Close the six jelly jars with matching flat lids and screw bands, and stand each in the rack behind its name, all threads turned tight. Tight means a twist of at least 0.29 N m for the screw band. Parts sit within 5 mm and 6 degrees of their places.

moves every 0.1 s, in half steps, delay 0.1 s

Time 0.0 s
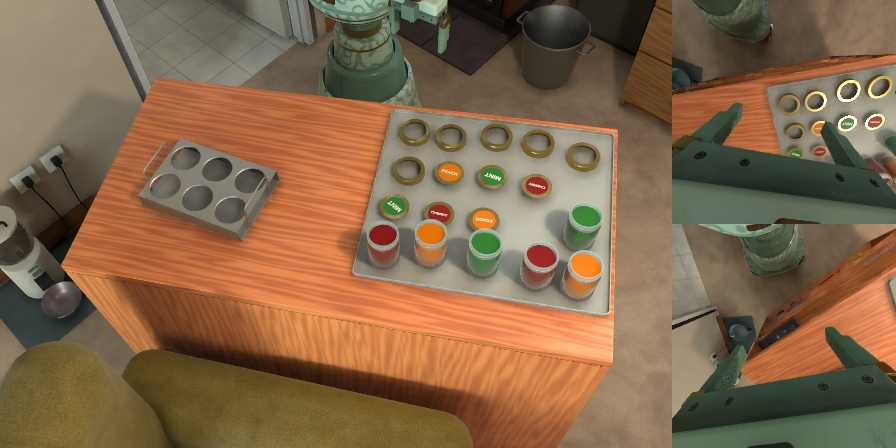C557 R437762593500600500581500442110e382699640 L521768541500600500582500442110e583741565

hold
B501504504
B505513515
L503500499 B510526530
B514539544
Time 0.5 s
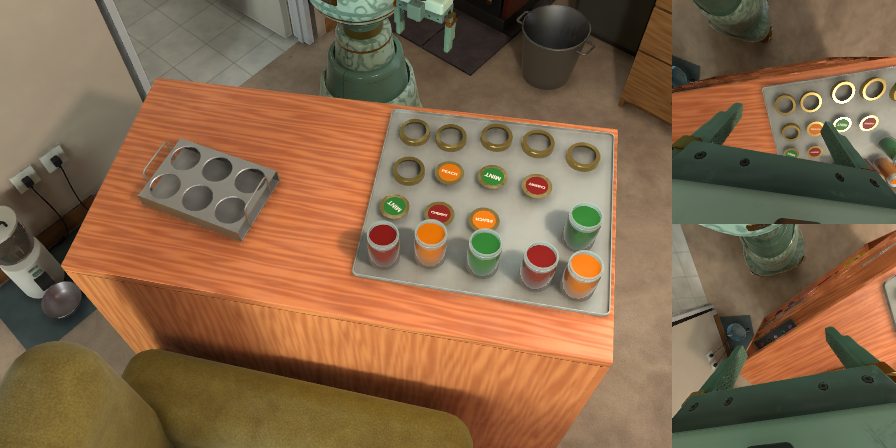C557 R441761589500600500583500444110e384699636 L526768540501600499584499445110e586741564

B517549555
B519555561
R503498503 B519557563
B519556563
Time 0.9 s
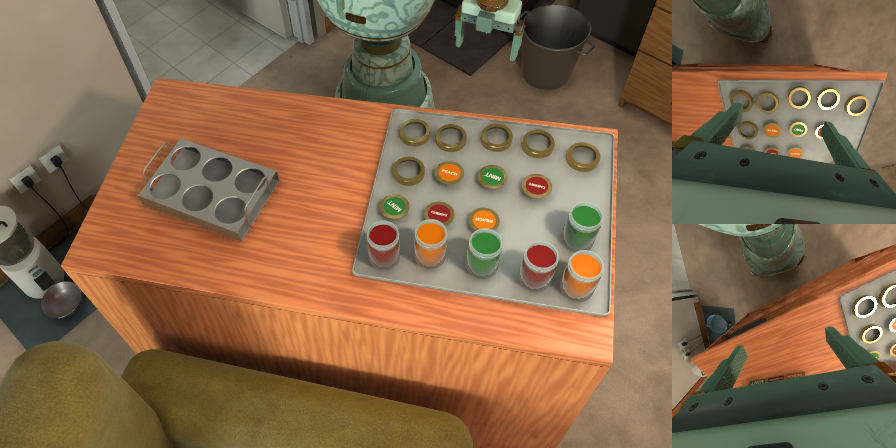C557 R469762563500600501591500459110e403699604 L561768529500600500592500460110e613741564

B518552559
B515544550
R497498503 B512535539
B508522525
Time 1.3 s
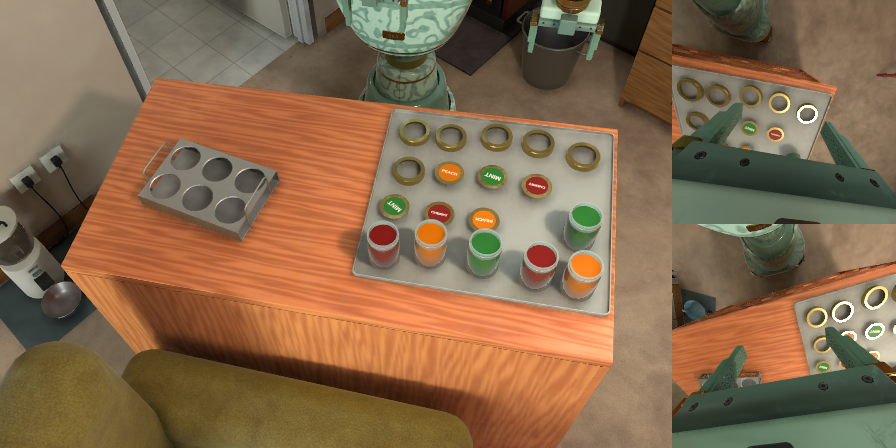C557 R501762544499600501597501475110e430699571 L598769525500600500597500476110e644741570

B503509511
hold
hold
hold
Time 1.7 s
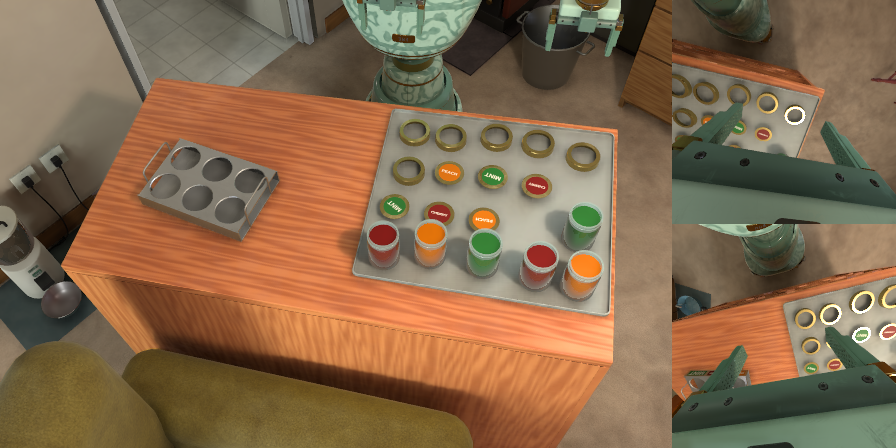C557 R506761542500600500598500478110e438699564 L603768526500600500598500479110e652741572

hold
hold
R497508501e501500503 L497506501e500506500
R497522501e503508503 L497522501e500516500
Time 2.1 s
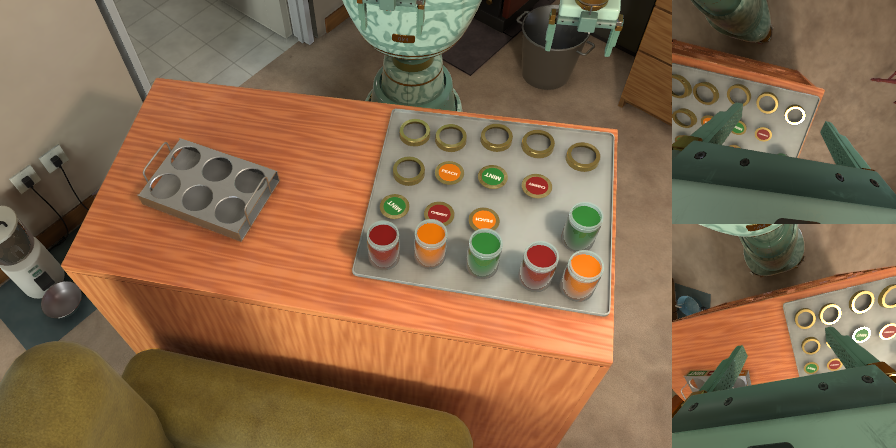C557 R506762541500600500598500478110e437699564 L604768526500600500598500479110e652741572

R501536498e503520499 L501538498e502528501
R501548498e502528495 L503548497e504526506
R500554500e501532494 L500554500e504520511
R499550502e501534492 L499548502500500500500e502520510
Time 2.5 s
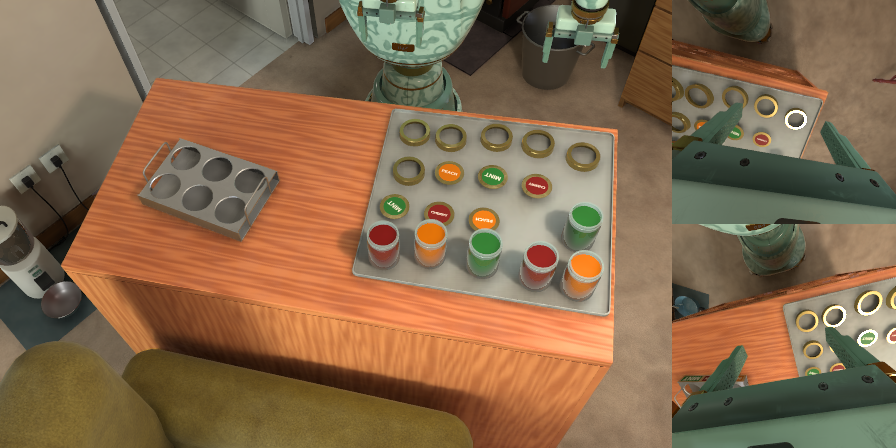C557 R506771541500600501598500478110e438703564 L603778526500600500598500479110e652746573

R499540502e499532493 L499538502e501520507
R500534500e501530494 L502534501e500512509
R500536500503500499500e501530494 L502536501e499502513
R499538502e499532493 L499538502e497490516
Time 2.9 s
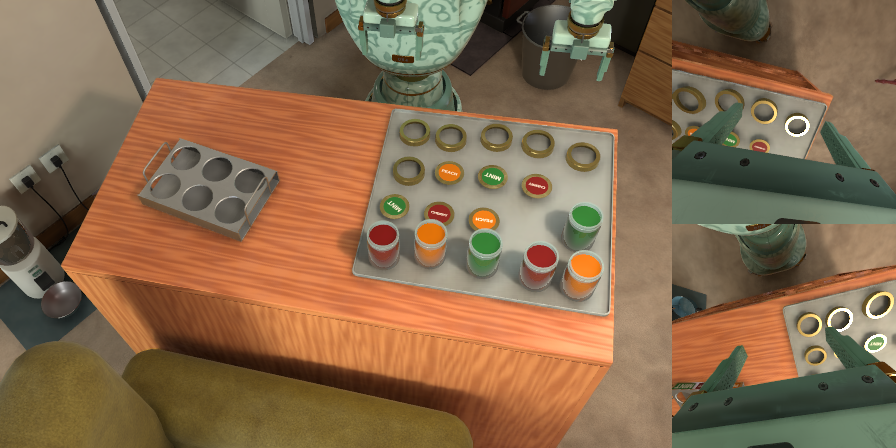C557 R506780541500600501598500478110e438710562 L603787526500600501598500479110e652750575

R499536502500500500500e499530493 L499536502e493478521
R501534503e501528494 L499534502e486460527
R501528503e501524498 L499528502e476448529
R500516504498500499500e501516503 L501516503498502499500e469442530
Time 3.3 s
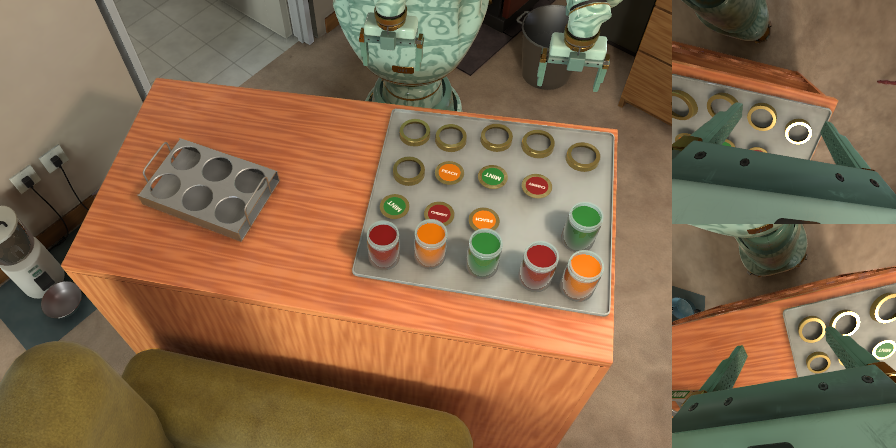C557 R506788541500600501598500478110e438717561 L603795526500600501598500479110e651745579

L501502503e474450524
Le489474510
hold
hold
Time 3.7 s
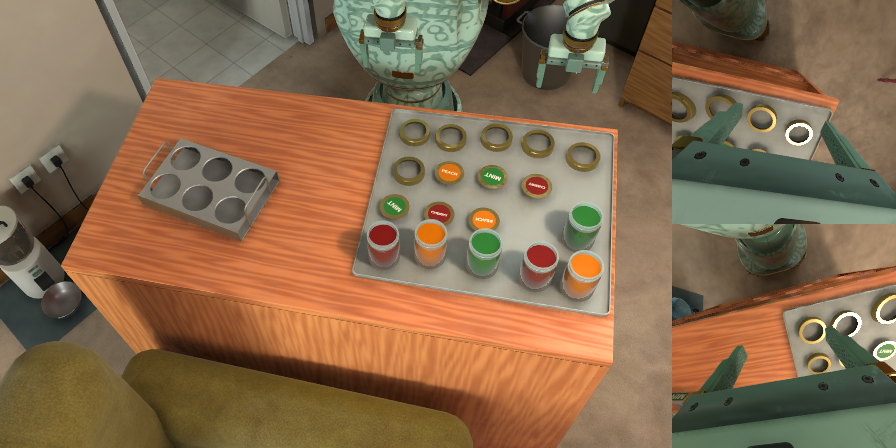C557 R506789542500600500598500478110e438718561 L603796526501600500598499479110e646736584

hold
R489504491492488503500 L491502496499514502500
R478506480482474505500 L480504491497530503497
R464510462472456509500 L467508481495550502500
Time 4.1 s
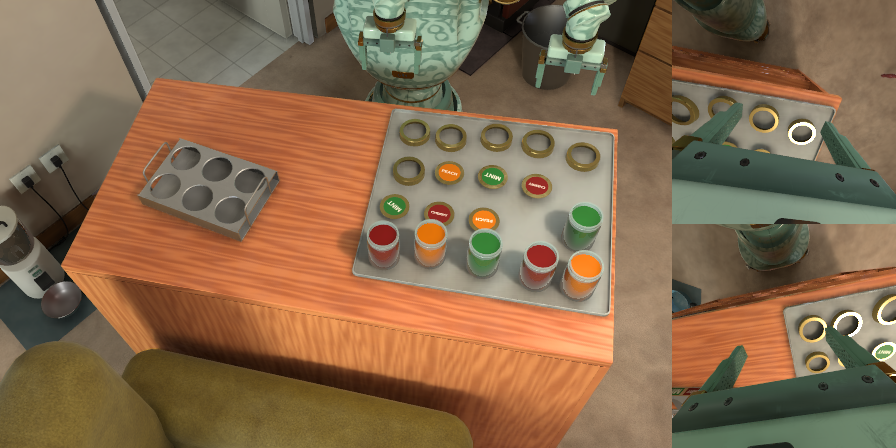C557 R505790540499600496599501484110e437719561 L602797526500600499596500471110e646737583

R450514450461440513497 L457510474491568500494
R442518439452426520500 L448512470489584500500
R438518438447418525500 L442514468487592499500
R439514440448416529500 L440514467486594498500
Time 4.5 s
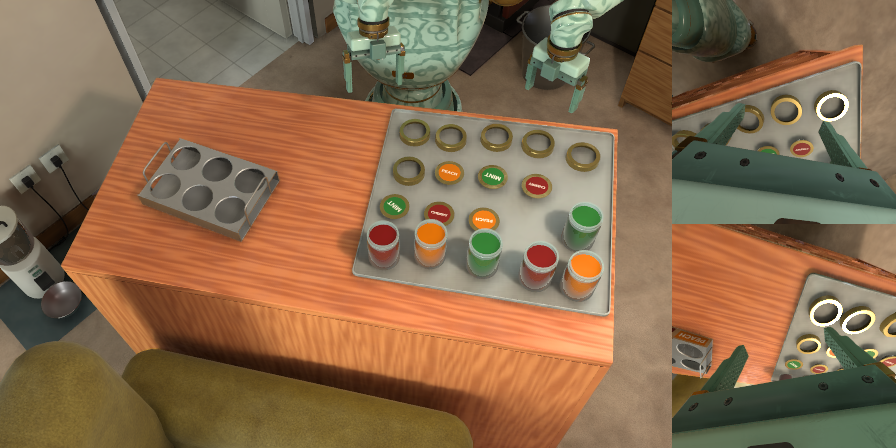C557 R494794529497594465594515530107e428724561 L592799520498600493566496425104e648746572

R441514445451416533497 L438512466486596498495
R445514452451418537500 L438512466485596495500e477484453
R449514458450418539500 L439512464483596495500e475486454
R452512466451418542500 L439512464481596494500e472486455
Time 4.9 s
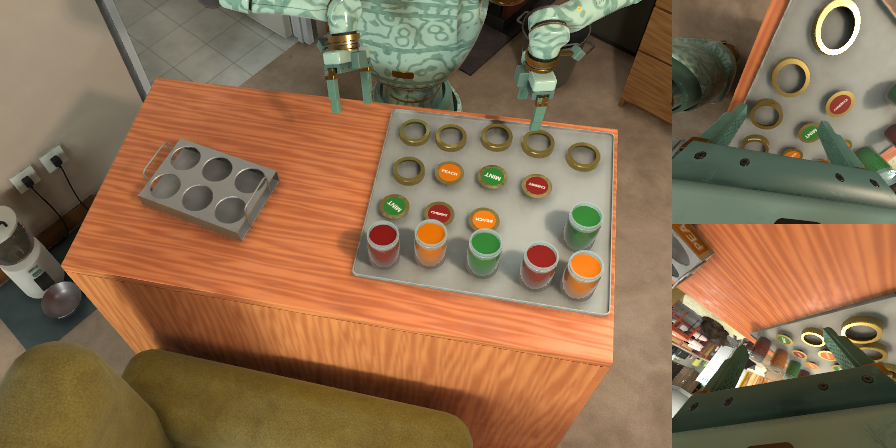C557 R482797517509575434552553567104e408741563 L579802512494599486499486401099e644745561

R456510472450420544497 L438512466482594492495e472486455
R458510477449422545500 L438512468480594491500e470490454
R460512482447424546500 L440512467478594490497e471496457
R462512487444424547500 L439512464476596489500e471502457
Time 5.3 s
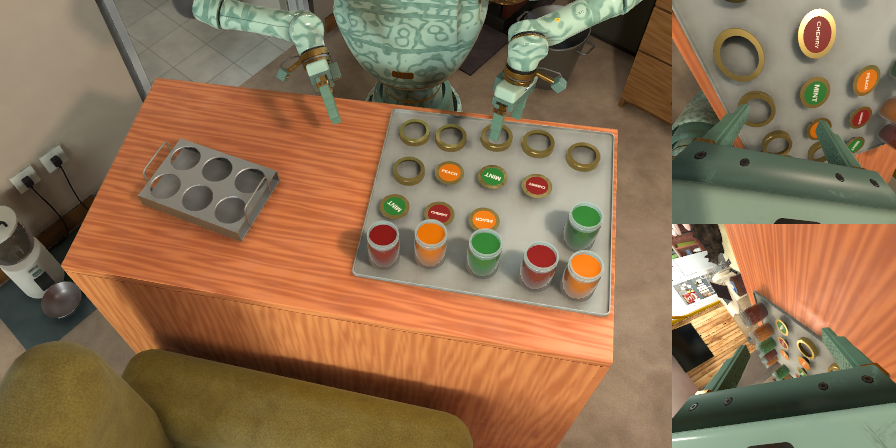C557 R472799511532554422490584554101e390761579 L566805505488597480434477429091e637742550

R464512493442426547500 L438512466476594489500e467508455
R464510497439426545500 L438512466475594487500e467510455
R466510502436428542496 L438512466473592486495
R467508505432430540500 L438512466471592487500
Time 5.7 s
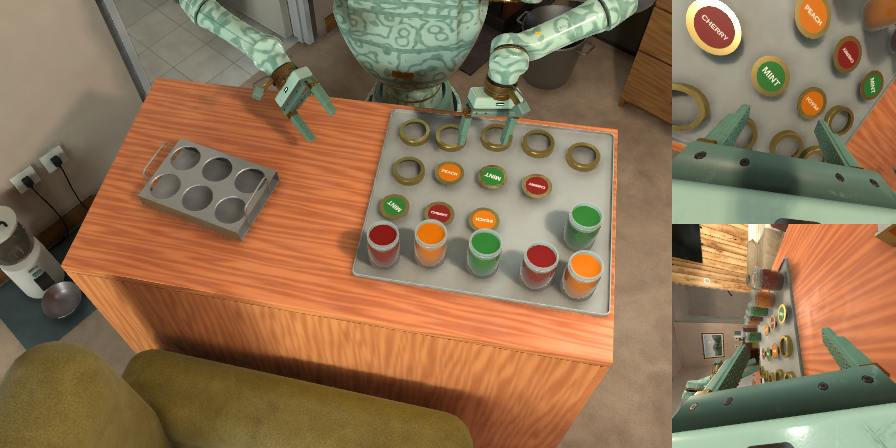C557 R464802510560536428445583496101e382767598 L552808498480595475403478495086e630743540

R468508508428432538500e501482503 L441512465471590487500
R469512515426434535500e498522499 L448510470473580488500
R471516522428436529500e500536491 L454508475476564489497
R472512523430442524500 L468504484482546492500
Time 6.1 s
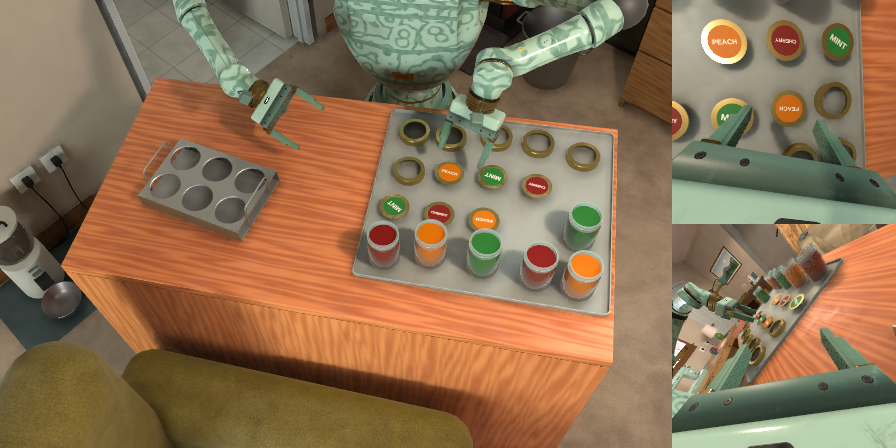C557 R457805512583522449445545430097e382764601 L540811491472592472418492557083e623746532

R478510521435450517497 L480502491489530495500
R484506517451462511500 L491502496495514498500
R491502511469476506500
R497500507484488502500
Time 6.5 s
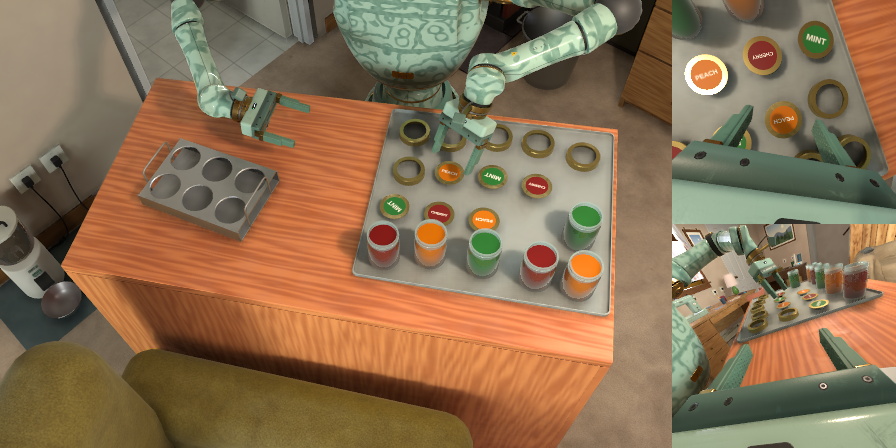C557 R452807516595515472471504405094e382770596 L536811489470591471430500572083e620747529

hold
hold
hold
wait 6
L500512504
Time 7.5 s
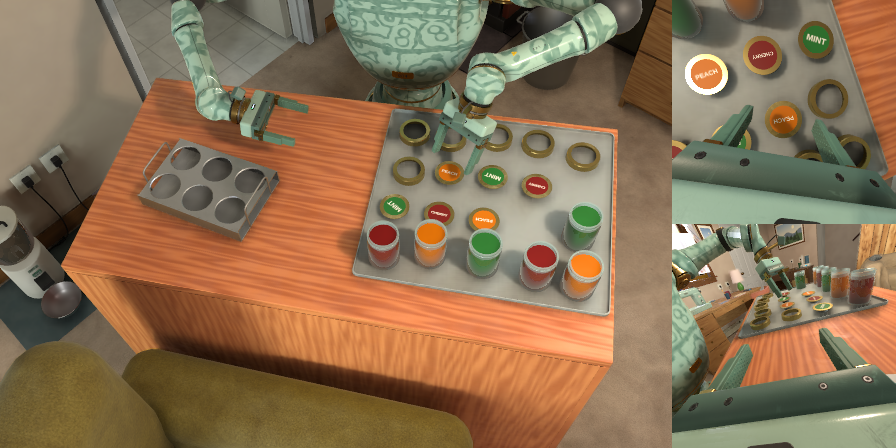C557 R452807516596514474474500404094e383771595 L536811489470591470430500571083e620747529

L501526507500502500500
L501540507
L499546506e491508491
L498542504
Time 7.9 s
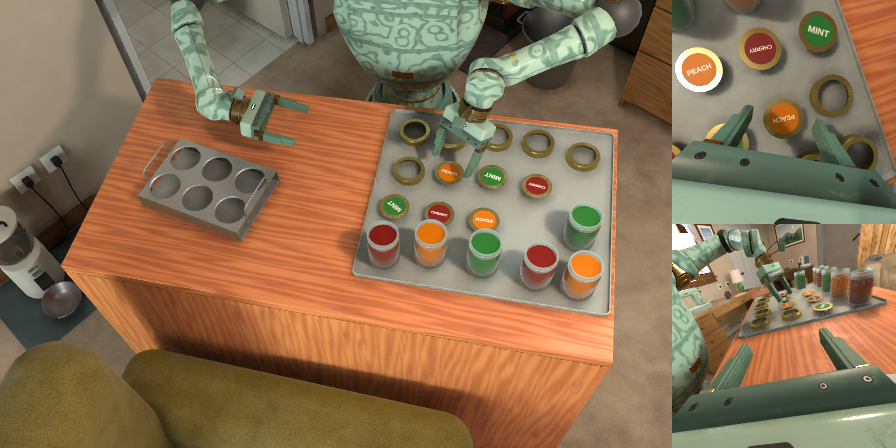C557 R452807516595514474474500404094e383771595 L536817490469591471430500572083e620749528

R499498502 L497532501
L500518500
L500506500500500500477
L500500500
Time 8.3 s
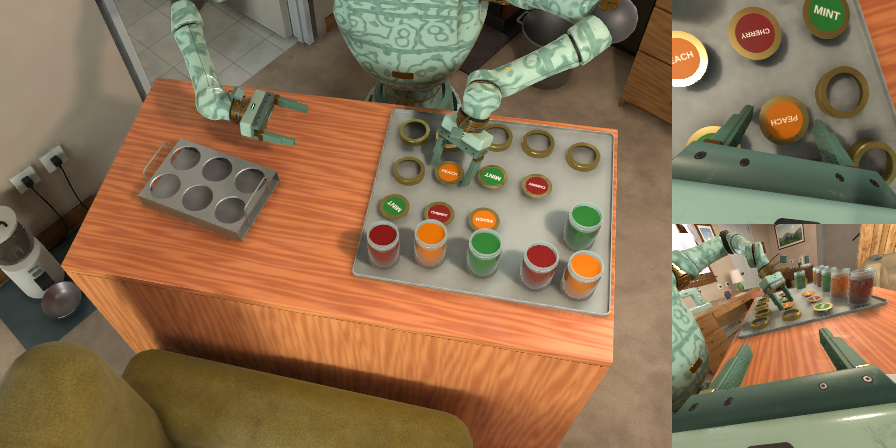C557 R452807516595514474474500404094e383771596 L536824490469591471430500572083e618750527

hold
hold
L502496501
L502480501500500500492
L503458503
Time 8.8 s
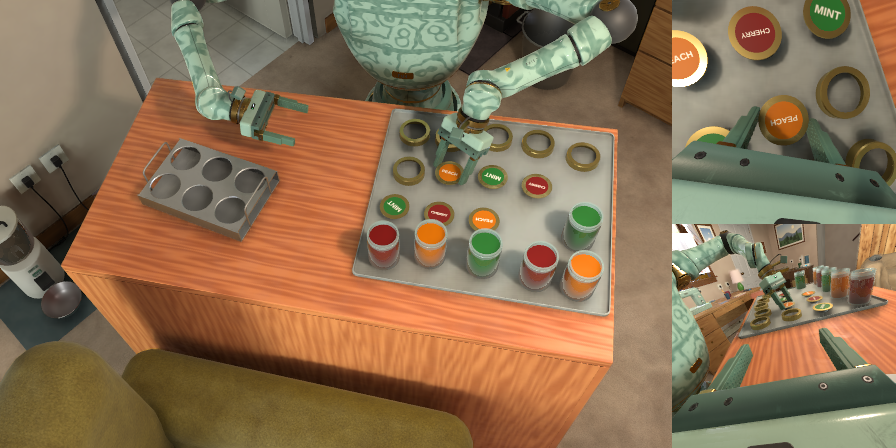C557 R452807516595514474474500404094e383771595 L536824490469591471430500572066e618750527

L515434511
L530416522e538476539
L545406531500500500500
L556406538
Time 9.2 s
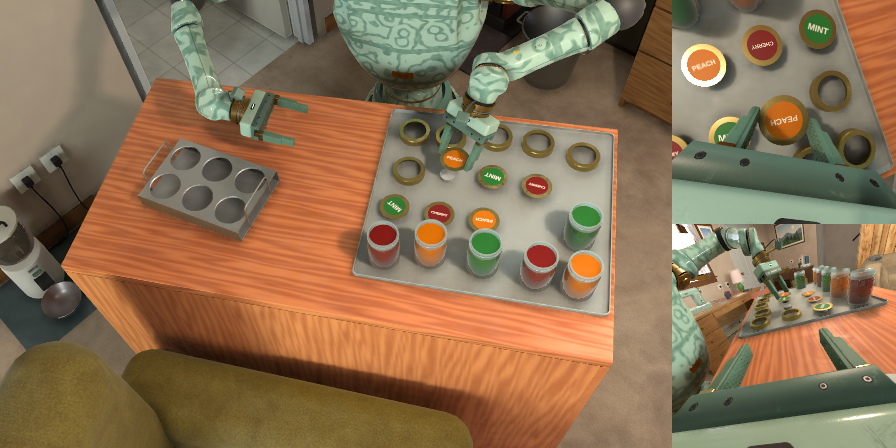C557 R452807516596514474474500404094e383771595 L539811492469591471430500572066e623745532

L556414538
L548426534
L534446526
L523466517
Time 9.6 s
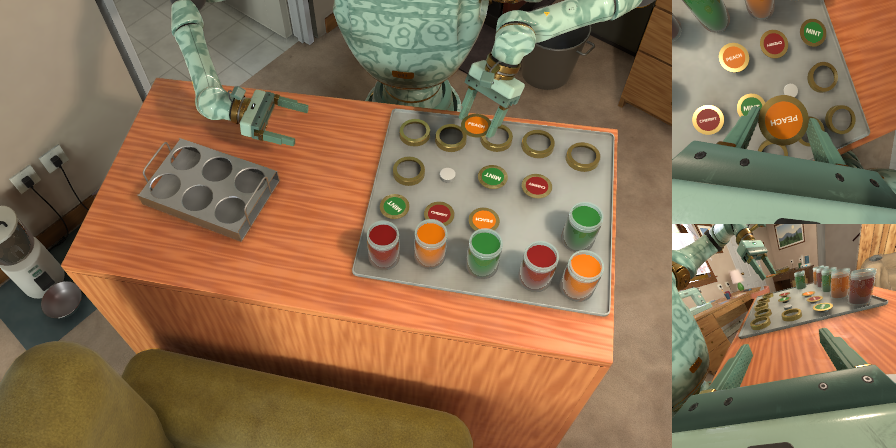C557 R452807516596514474474500404094e383770595 L550792500469590470430500572066e634743545

L512484507
hold
hold
hold
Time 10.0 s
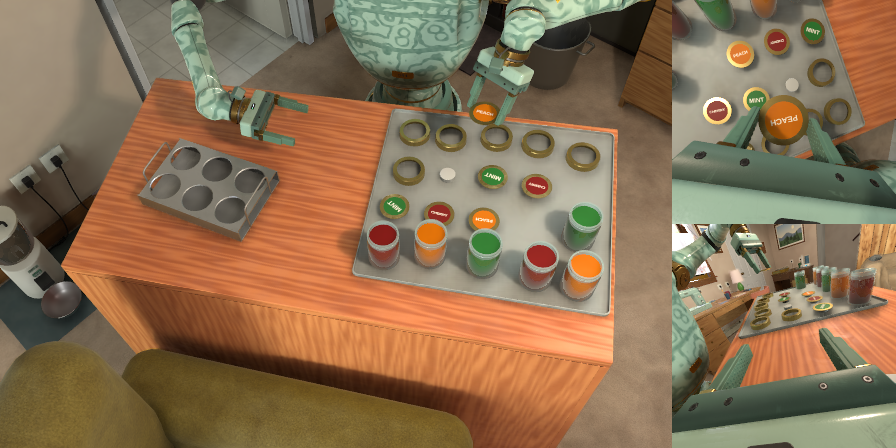C557 R452807516596514474474500404094e383770595 L554788502469591471430500572066e636742548

L499498502
Le495476511
Le491456520
L499498502e488450523
Le483448523
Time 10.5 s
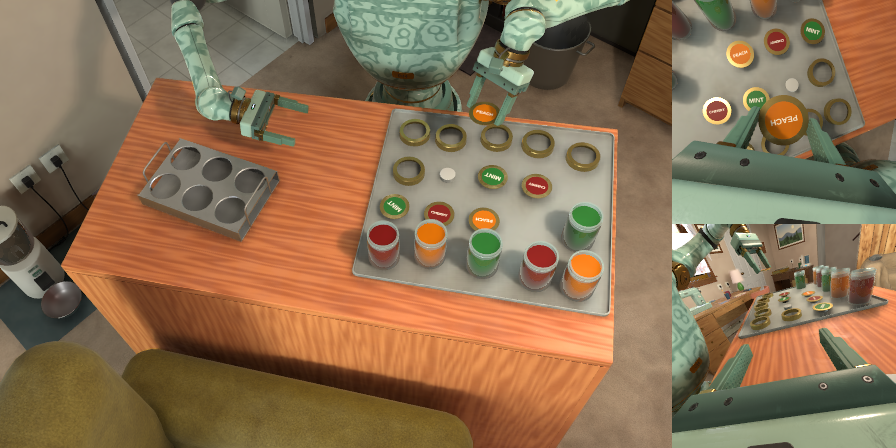C557 R452807516596514474474500404094e383771595 L554788502470591471430500572066e635738550

L499500502500502500500e481448524
L497498501e476444524
Le469442526
Le466444527
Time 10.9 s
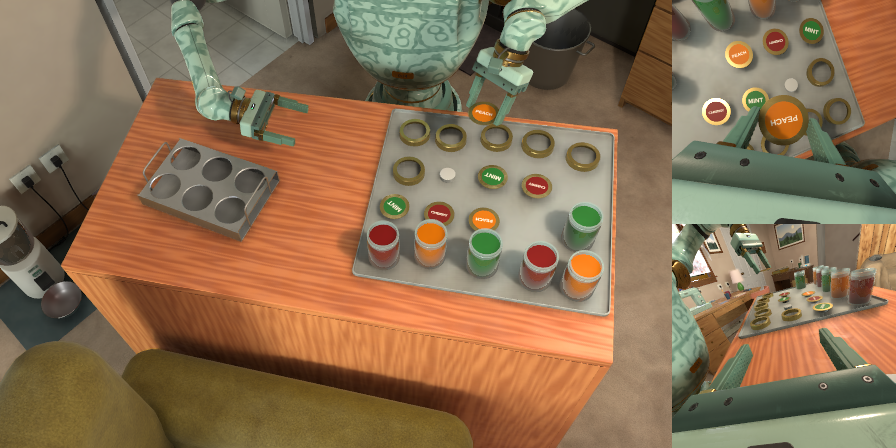C557 R452807516596514474474500404094e383771595 L553788502469591471430500572066e631726555

L512502503e486472522
L530504502e522514514
L556508503e557558514
L582512503
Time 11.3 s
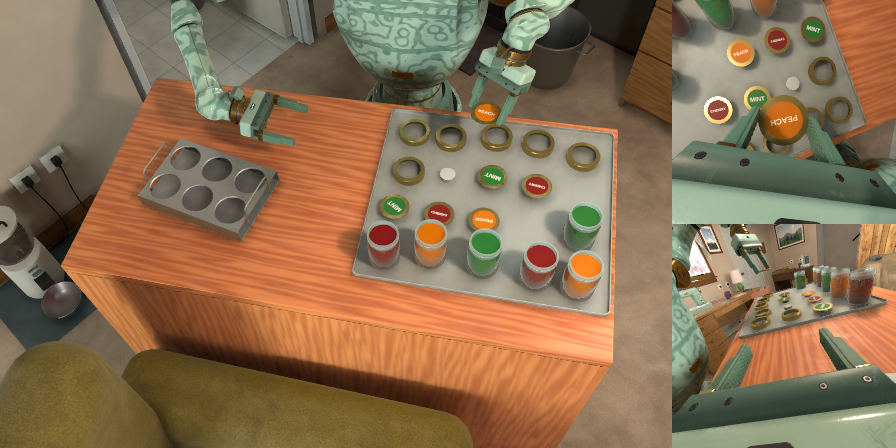C557 R452807516596514474474500404094e383770595 L556788502469590471430500572066e629721560

L601516503
L613518506499498497500
L602518506
L578516506502500496500e531582529
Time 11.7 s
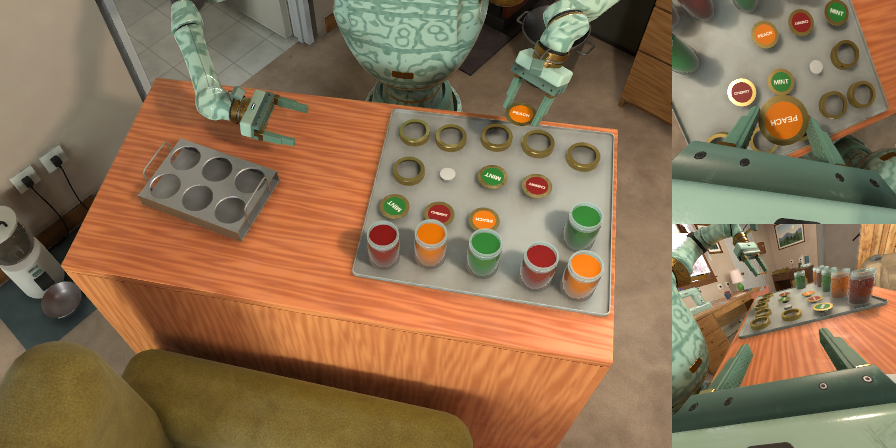C557 R452807516596514474474500404094e383771595 L577791503468590470430499572066e646743569

L564512504
L562510503e508500541
L572512495501498498500e505494537
L573514484501494498500e502494525
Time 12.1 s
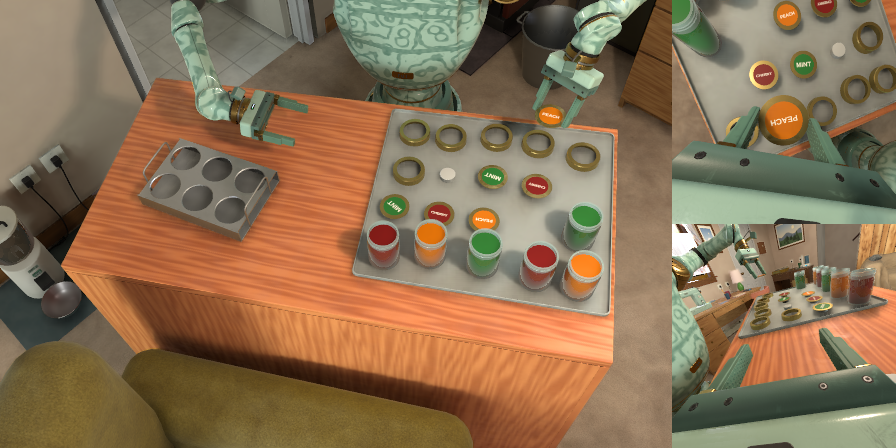C557 R452807516595514474474500404094e383771596 L592794503469590470430499572066e651753577

L527508473501492498500e501514487
L473500466501490498500e500546445
L447496466500490500500e496588420
L444496464499490502500e478642396
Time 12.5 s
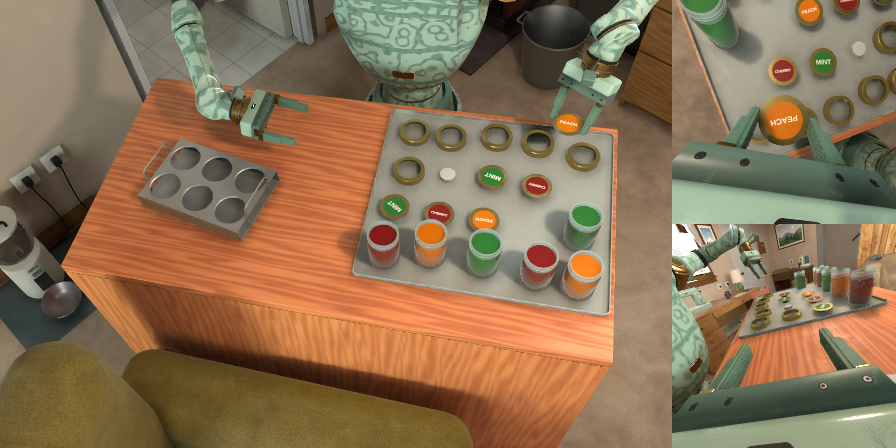C557 R452807516595514474474500404094e383771595 L598796498471591470427499568066e652757574

R502498501 L436494456499486502500e448646374
L423492446500484500500e431594375
L404488440499486497500
L397486437498486499500
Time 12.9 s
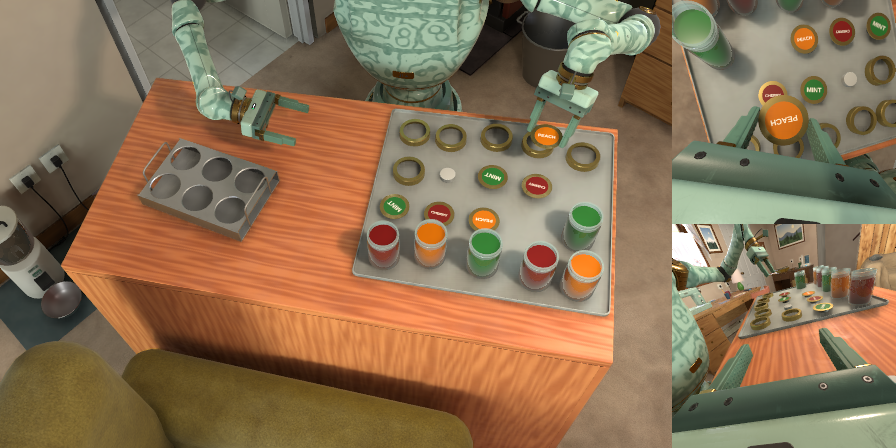C557 R452807516595514474474500403094e383771595 L584795488473591467421499561066e642783550

L395488436500484500500
L394490433500482500500
L394490433497482501500
L395490436497482501500
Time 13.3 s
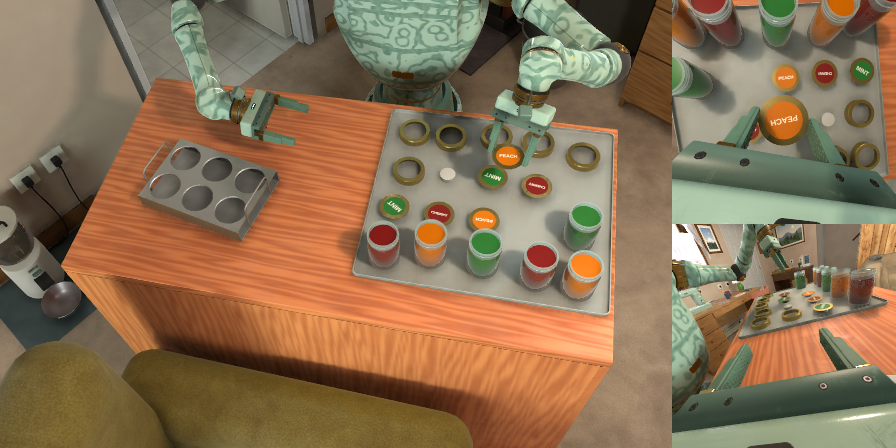C557 R452807516595514474474500404094e383770595 L561792473479591465414500551066e621784528

L398492435497484501500
L398494435500484500500
L410504442500484500500e391498469
L424518453497488501500e411508483
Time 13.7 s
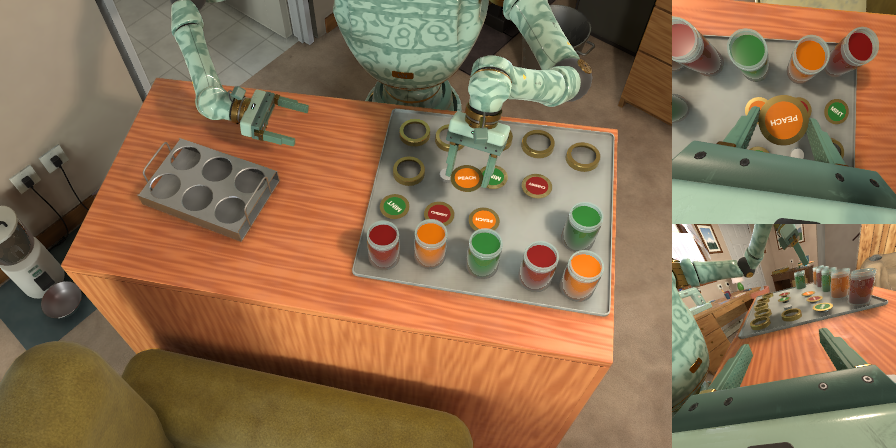C557 R452807516595514474474500404094e383770595 L539790459483591462408500540066e597780515

L452530470497492501500
L478530486
L493524495499498502500
hold
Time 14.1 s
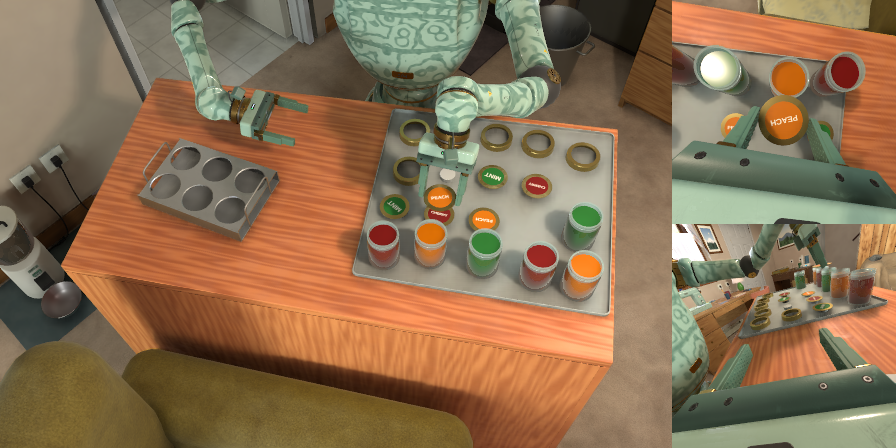C557 R452807516595514474474500404094e383770595 L527795452486591460406500534066e583782513

hold
L501500498
L499502488
L493506475
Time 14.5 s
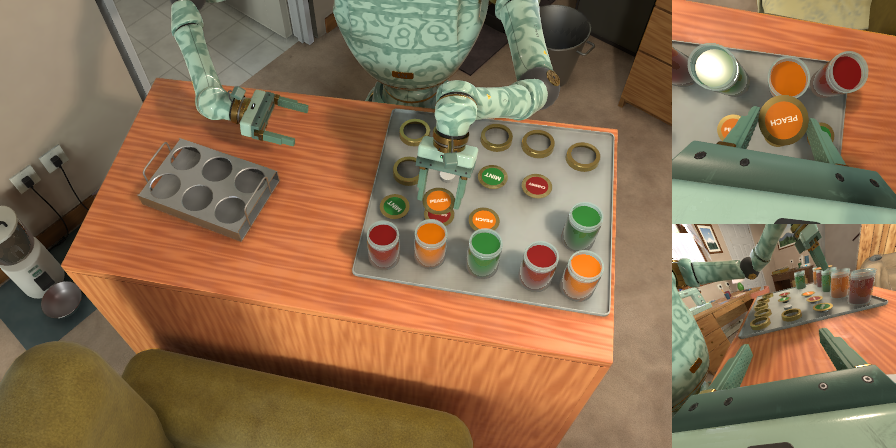C557 R452807516595514474474500404094e383770595 L527796451486591460406500533066e583783513

L488508462
L485510454
L486510457498500499500
L489512467
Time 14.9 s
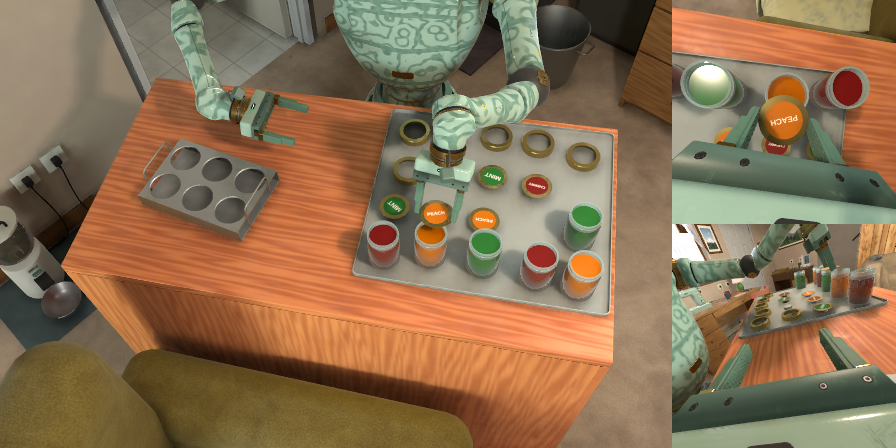C557 R452807516595514474474500404094e383770595 L524798443485591461406499533066e577781512

L492512474
L494510480
L498508486
L497508492
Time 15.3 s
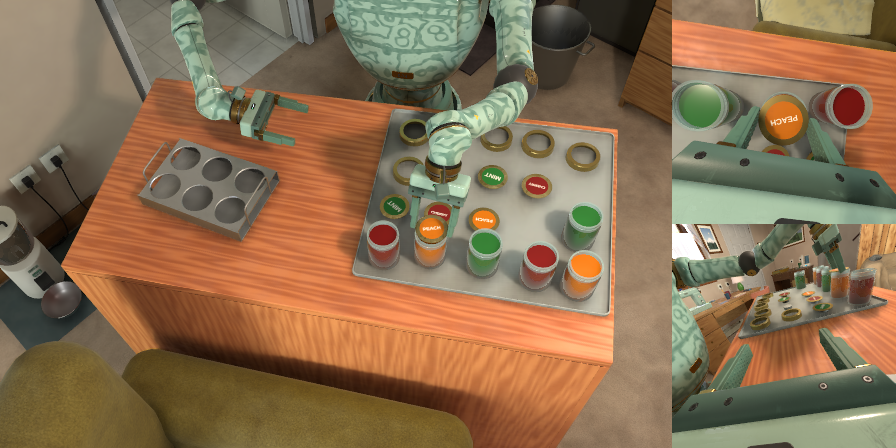C557 R452807516595514474474500404094e383770595 L522801437486591460406500533066e571779512

hold
L501506498501500498512
hold
L500506500
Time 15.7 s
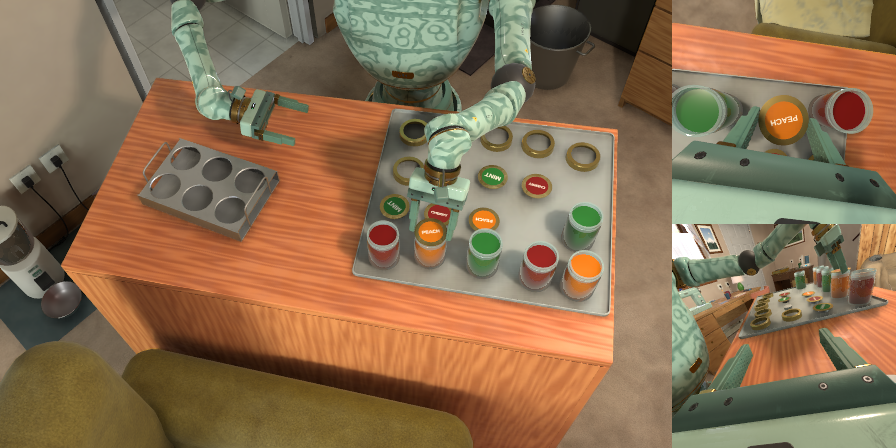C557 R452807516595514474474500404094e383770595 L522801436486590460406500533067e569778512

hold
hold
hold
hold
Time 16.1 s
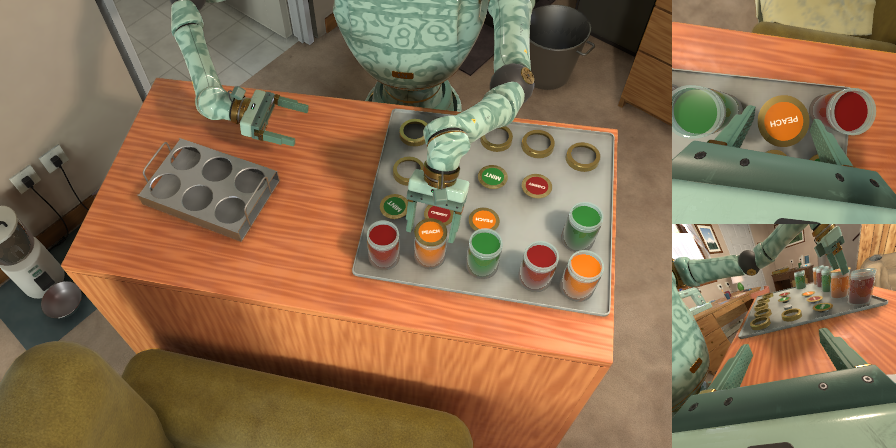C557 R452807516596514474474500404094e383770595 L522802435486591460406500533078e569779512

L502510501
L502524501
L502538501
L502546501
